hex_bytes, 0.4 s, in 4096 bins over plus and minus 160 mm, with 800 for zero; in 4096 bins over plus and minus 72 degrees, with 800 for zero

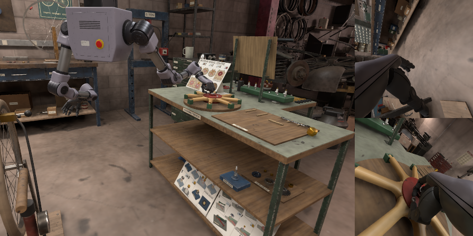R 243 370 1617, 8 99 -13, 84 -14 -52, 5, tips 15 32 108, 22 61 110, 5 43 73, -11 40 65, -27 37 59. L -768 564 1594, -18 85 -49, 85 -12 -52, 96, tips 15 12 123, 26 -105 124, 5 -106 125, -16 -106 122, -40 -102 103. Base. Camera 1232, 1 33 94, 100 -4 0

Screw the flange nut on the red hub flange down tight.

82280B80380F8142A8F3480080080080080080080080080080280280F800800800800800800800800800000800800800800800800800800800800800800800800800800800800
